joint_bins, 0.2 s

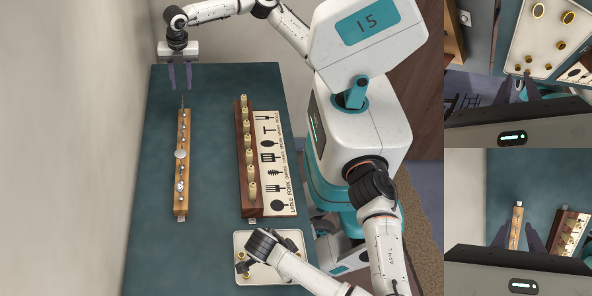R joints 126 37 -123 71 -61 91 -64, 542 -302 179, 0 0 -100, -100 0 0, 42. L joints 120 85 -122 126 -61 99 -112, 218 312 56, -46 -22 -86, 44 -90 0, 32. Torso joints 255. Base. Camera 438 804 1106, -2 -66 -75, -100 3 0

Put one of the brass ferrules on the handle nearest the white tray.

128 128 128 128 128 128 128 84 120 111 127 127 127 126 110 64 128 128 128 128
